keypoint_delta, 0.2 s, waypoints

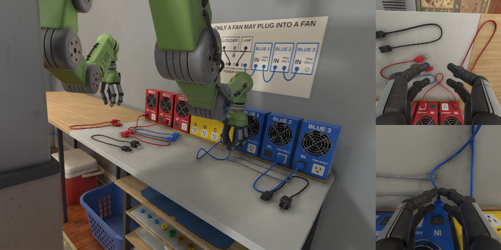R 212 294 841, 3 100 4, -76 0 65, 0, tips 18 -7 147, 18 7 147, -18 16 146, -18 -15 145. L -339 188 1006, 5 100 7, -76 0 65, 34, tips 18 25 147, 18 -25 147, -18 -25 147, -18 25 147. Base. Camera 344, 2 26 97, 100 -9 0

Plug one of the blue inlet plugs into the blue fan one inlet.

R506500499500501505499500504t501531480i500459469m500460475r500538477 L500500500496500503503500497t500500501i500500500m500500500r500500500 B500500500
